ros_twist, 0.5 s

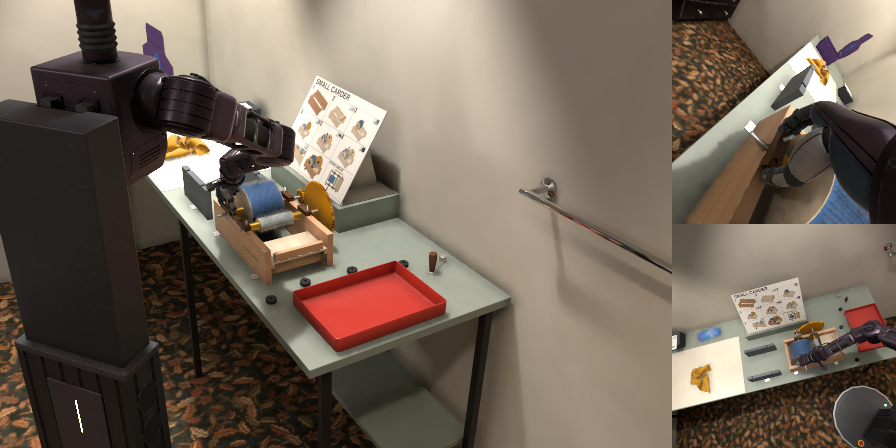R 544 53 114, 13 -9 -99, 60 80 1, 48, tips 12 10 105, 21 71 106, 5 71 105, -8 36 47, -18 35 43. Base. Camera -933 -845 963, 82 32 -47, 37 -93 1

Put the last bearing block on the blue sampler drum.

twist: {linear: {x: -0.070, y: -0.030, z: 0.080}, angular: {x: 0.00, y: 0.00, z: 0.17}}
gripper: {position: 0.067}
thumb: {thumb_x: 0.001, thumb_y: -0.024, thumb_z: 0.001}
index: {index_x: -0.002, index_y: 0.016, index_z: -0.001}
middle: {middle_x: 0.000, middle_y: 0.017, middle_z: 0.001}
ring: {ring_x: 0.000, ring_y: -0.002, ring_z: 0.008}
little: {little_x: -0.001, little_y: -0.002, little_z: 0.008}
cmd_vel: {linear: {x: 0.000, y: 0.000}, angular: {z: 0.000}}
